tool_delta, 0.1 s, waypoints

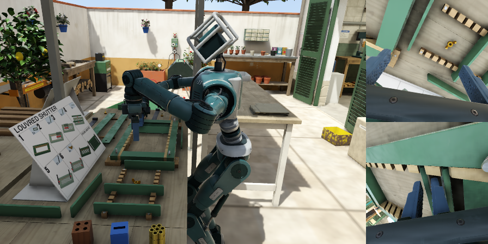R -226 530 1399, -1 76 -65, 2 65 76, 16. L -176 383 940, 0 100 0, 24 0 -97, 110. Base. Camera 569, 1 34 94, 100 -3 0

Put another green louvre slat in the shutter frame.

R500500494500500500500 B500500500
